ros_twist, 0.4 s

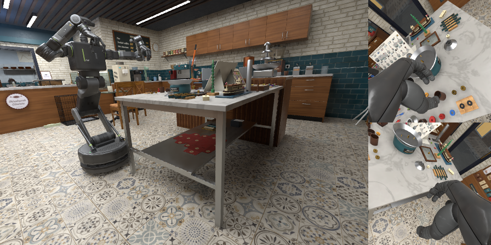R 469 -131 1162, 0 0 -100, 82 57 0, 65, tips 15 6 124, 24 87 125, 6 87 126, -10 40 66, -22 39 59. L 481 327 1131, 0 0 -100, -100 1 0, 34, tips 15 -22 124, 24 -71 126, 6 -71 126, -10 -40 66, -22 -39 60. Base. Camera 1741 -810 934, -57 78 -27, 81 58 -4

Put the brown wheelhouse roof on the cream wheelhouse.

right_twist: {linear: {x: 0.001, y: 0.000, z: 0.000}, angular: {x: 0.00, y: 0.00, z: 0.00}}
right_gripper: {position: 0.065}
right_thumb: {thumb_x: 0.000, thumb_y: 0.000, thumb_z: 0.000}
right_index: {index_x: 0.000, index_y: 0.000, index_z: 0.000}
right_middle: {middle_x: 0.000, middle_y: 0.000, middle_z: 0.000}
right_ring: {ring_x: 0.000, ring_y: 0.000, ring_z: 0.000}
right_little: {little_x: 0.000, little_y: 0.000, little_z: 0.000}
left_twist: {linear: {x: 0.001, y: 0.000, z: 0.000}, angular: {x: 0.00, y: 0.00, z: 0.00}}
left_gripper: {position: 0.034}
left_thumb: {thumb_x: 0.000, thumb_y: 0.000, thumb_z: 0.000}
left_index: {index_x: 0.000, index_y: 0.000, index_z: 0.000}
left_middle: {middle_x: 0.000, middle_y: 0.000, middle_z: 0.000}
left_ring: {ring_x: 0.000, ring_y: 0.000, ring_z: 0.000}
left_little: {little_x: 0.000, little_y: 0.000, little_z: 0.000}
cmd_vel: {linear: {x: -0.009, y: 0.079}, angular: {z: -0.167}}
